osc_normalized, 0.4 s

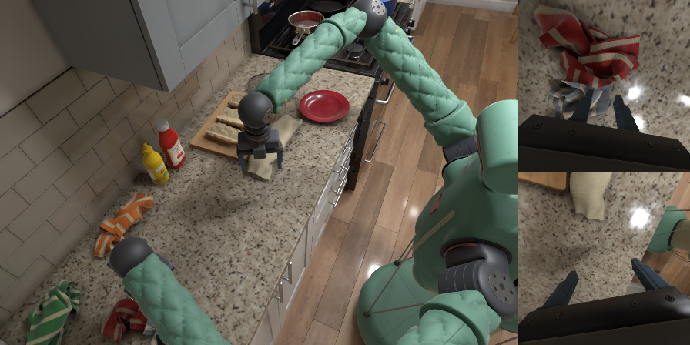R 680 87 623, 1 0 -100, -93 -36 -1, 96. L 820 491 523, 0 0 -100, -22 -98 0, 38. Base. Camera 411 681 1366, 27 -58 -76, -94 -33 -8

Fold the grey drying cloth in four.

[0.000, 0.000, 0.000, 0.000, 0.000, 0.000, -0.75, -0.015, -0.005, -0.012, -0.002, 0.002, -0.428, 0.34, 0.000, 0.000, 0.000]
